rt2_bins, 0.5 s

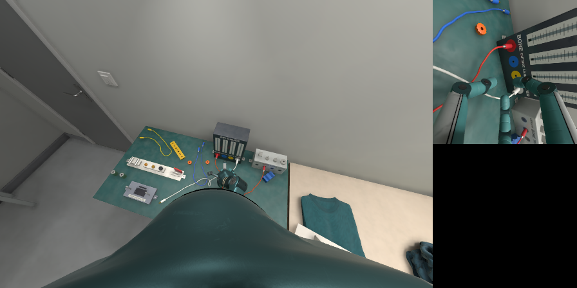R 457 -89 896, 78 -13 -61, 27 -81 52, 35, tips 0 -25 152, 22 13 152, -22 13 152. Base. Camera 100 -5 1713, 55 -4 -83, -7 -100 0

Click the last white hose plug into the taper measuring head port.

0 111 186 126 117 142 199 195 128 128 128 128 128 128 128 128 128 128 128 128
